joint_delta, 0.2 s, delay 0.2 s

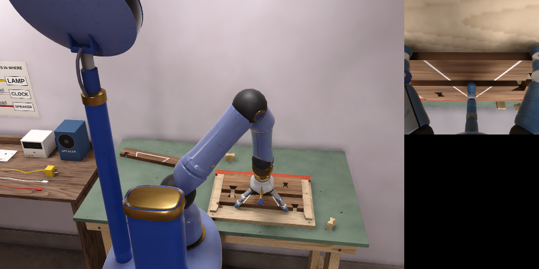R joints 75 35 32 131 -28 5 -82, 381 -252 39, 35 -1 -94, 48 86 17, 142, tips 0 -107 131, 92 53 132, -20 12 147. Torso joints 586. Base. Camera -867 -246 1051, 85 15 -50, 16 -99 -3

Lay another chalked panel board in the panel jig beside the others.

R535523537486498483488496t500505505i497498504m500500500 B500500500
